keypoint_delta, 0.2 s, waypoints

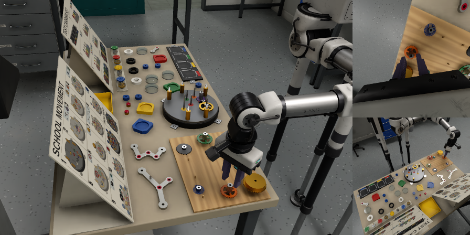R 173 634 573, 0 100 1, -73 -1 69, 27. Base. Camera 702, 3 61 79, 100 -4 0

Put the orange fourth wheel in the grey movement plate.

R500507500500500500500500500 B500500500
